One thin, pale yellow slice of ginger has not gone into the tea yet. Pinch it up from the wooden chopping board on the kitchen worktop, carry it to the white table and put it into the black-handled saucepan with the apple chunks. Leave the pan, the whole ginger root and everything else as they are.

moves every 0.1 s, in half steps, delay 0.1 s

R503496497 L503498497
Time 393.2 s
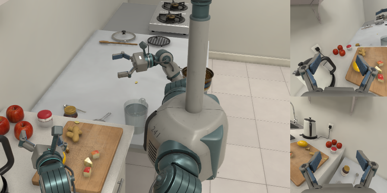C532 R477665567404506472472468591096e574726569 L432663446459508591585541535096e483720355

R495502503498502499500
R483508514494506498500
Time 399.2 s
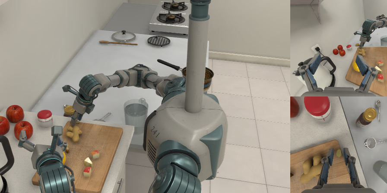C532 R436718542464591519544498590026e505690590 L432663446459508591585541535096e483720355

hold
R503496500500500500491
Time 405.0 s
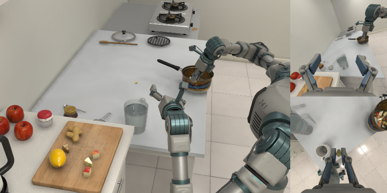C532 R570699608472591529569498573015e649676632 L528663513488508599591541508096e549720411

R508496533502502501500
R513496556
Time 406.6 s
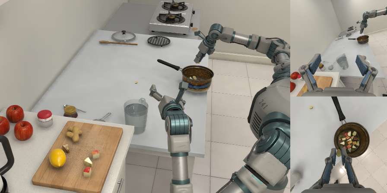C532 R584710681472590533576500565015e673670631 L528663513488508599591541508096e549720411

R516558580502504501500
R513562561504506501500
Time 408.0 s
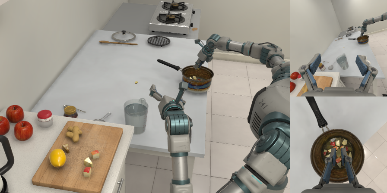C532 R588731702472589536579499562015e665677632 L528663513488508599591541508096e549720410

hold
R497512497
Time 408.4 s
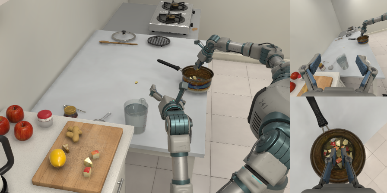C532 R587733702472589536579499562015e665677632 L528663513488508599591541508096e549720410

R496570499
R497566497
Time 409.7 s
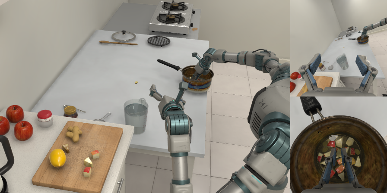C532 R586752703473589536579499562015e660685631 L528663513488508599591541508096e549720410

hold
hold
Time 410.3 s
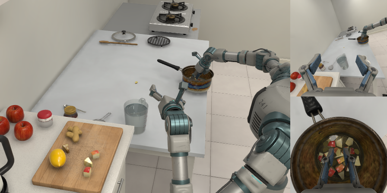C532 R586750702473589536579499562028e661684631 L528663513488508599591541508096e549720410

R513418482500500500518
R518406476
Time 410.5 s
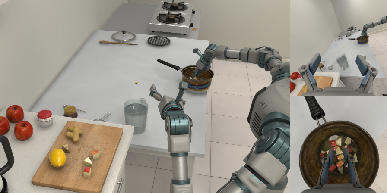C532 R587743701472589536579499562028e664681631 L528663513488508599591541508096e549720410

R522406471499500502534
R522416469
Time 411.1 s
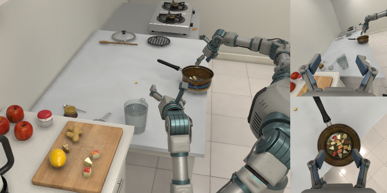C532 R593720693473589536579499561081e676670630 L528663513488508599591541508096e549720410

hold
hold
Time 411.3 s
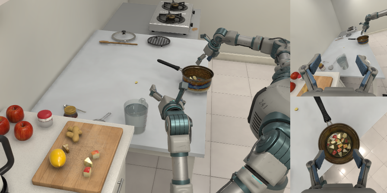C532 R594718693472589536579499562081e677669630 L528663513488508599591541508096e549720410

hold
hold
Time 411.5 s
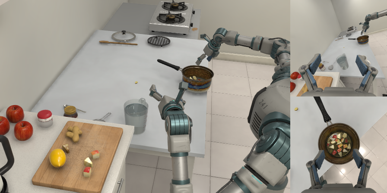C532 R594718693473589536579500562081e677669630 L528663513488508599591541508096e549720410

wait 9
R503494497
hold
hold
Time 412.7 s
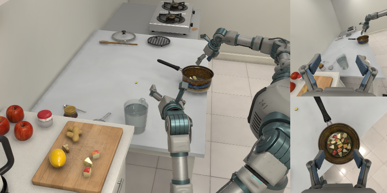C532 R594718693473589536579500562081e677669630 L528663513488508599591541508096e549720410

done
